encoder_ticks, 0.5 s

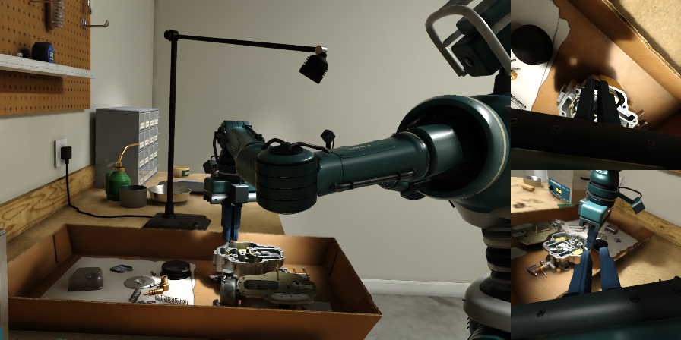R joints 58 14 -68 102 -101 31 -44, 407 193 183, 6 98 -21, 91 3 42, 12. L joints 62 71 -59 108 83 -97 -166, 417 367 84, 0 0 -100, -34 -94 0, 6. Torso joints 429. Camera -231 1007 368, 67 -73 -16, -73 -68 6
2703,2210,1274,3207,898,2399,1552,12,2757,2856,1373,3274,2990,946,158,6,429

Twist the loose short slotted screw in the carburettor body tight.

2702,2210,1274,3206,898,2399,1552,12,2758,2855,1371,3272,2992,946,691,21,429
